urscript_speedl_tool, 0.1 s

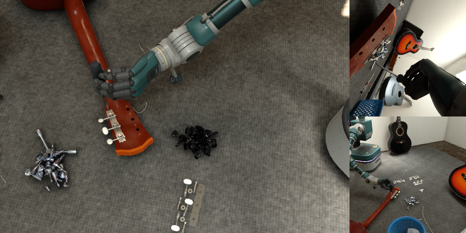R -103 850 525, -99 16 1, -3 -16 -99, 19, tips 5 28 123, 21 61 125, 4 63 126, -12 64 123, -26 59 109. Camera 1004, 7 88 46, 100 -8 0

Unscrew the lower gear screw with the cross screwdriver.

speedl(in_tool([0.007, -0.009, 0.005, 0.81, 0.03, 0.05]), a=5)
rq_move(246)
set_thumb([0.000, 0.000, 0.000])
set_index([0.000, 0.000, 0.000])
set_middle([0.000, 0.000, 0.000])
set_ring([0.000, 0.000, 0.000])
set_little([0.000, 0.000, 0.000])
